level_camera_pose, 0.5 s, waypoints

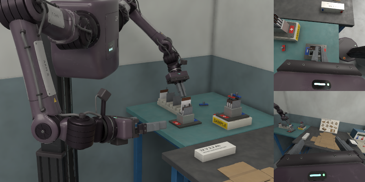R 29 381 941, 77 14 62, 63 -21 -75, 110. L 237 576 1807, 28 82 -50, -88 0 -48, 7. Base. Camera 732, 0 29 96, 100 -1 0
R507595485577514562563479425110 L559644702528582450412500452007 B500500500

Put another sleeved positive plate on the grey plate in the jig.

L559646702528582450412500452000
